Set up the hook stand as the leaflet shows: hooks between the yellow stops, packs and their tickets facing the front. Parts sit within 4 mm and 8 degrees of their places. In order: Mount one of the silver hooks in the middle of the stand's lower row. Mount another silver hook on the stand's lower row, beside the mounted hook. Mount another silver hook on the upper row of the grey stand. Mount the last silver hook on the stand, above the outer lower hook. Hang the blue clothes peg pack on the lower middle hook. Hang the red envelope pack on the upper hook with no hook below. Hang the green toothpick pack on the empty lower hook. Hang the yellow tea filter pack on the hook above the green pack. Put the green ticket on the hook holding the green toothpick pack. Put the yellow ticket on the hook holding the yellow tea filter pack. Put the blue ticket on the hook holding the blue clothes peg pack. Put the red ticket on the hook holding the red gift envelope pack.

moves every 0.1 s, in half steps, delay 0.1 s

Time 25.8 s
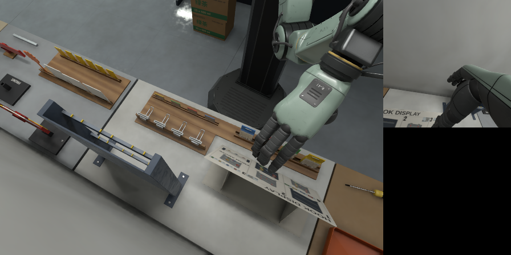C566 R545617289498599484422489438115t519487648i527625649m505626650r484626645e564633373

hold
B495500502
B484500505
B470500510
B460499514
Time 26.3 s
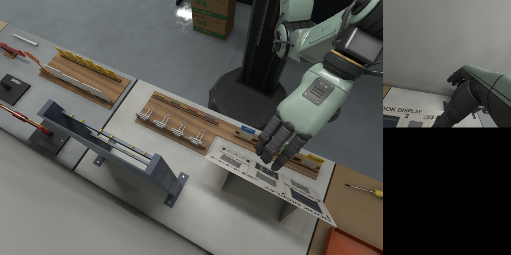C566 R548618291499599484423489437115t519487648i527625649m505626650r484626645e566633375

B457499515
B462500512
B475500507
hold
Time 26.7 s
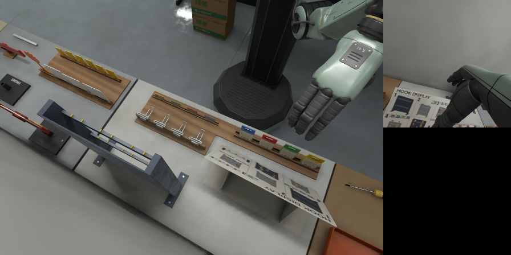C566 R567617307499599483425488434115t519487648i527625649m505626650r484626645e579633390

hold
hold
hold
hold
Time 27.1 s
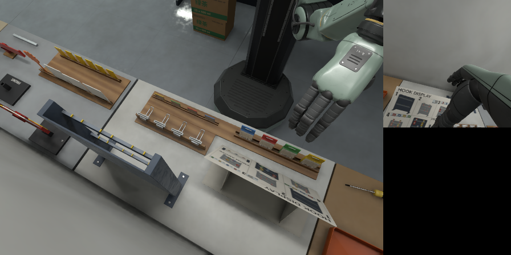C566 R566618306499599484426489434115t519487648i527625649m505626650r484626645e581633392

hold
hold
hold
hold
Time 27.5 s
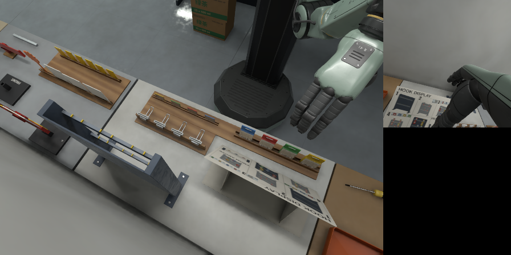C566 R567617307499599484426489434115t519487648i527625649m505626650r484626645e581633392

hold
hold
R499508502e500508500
R498522499e500522500
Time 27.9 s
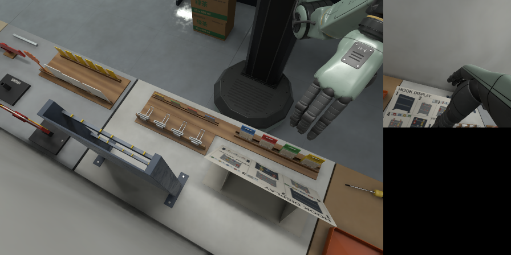C566 R567617307499599484426489434115t519487648i527625649m505626650r484626645e581633392

R499536497e500534500
R501544498e501542503
R502550501e499546506
R501546503e500544504
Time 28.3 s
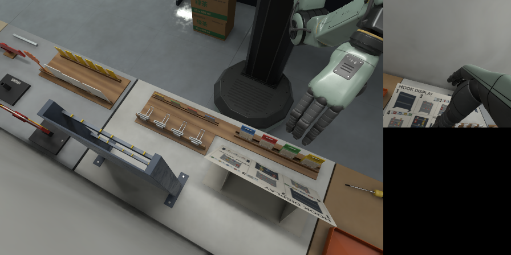C566 R567626306499599484426489434115t519487648i527625649m505626650r484626645e581640392

R499540502e500540500
R500538500e501540498
R500540500e500542500
R500540500e500540500
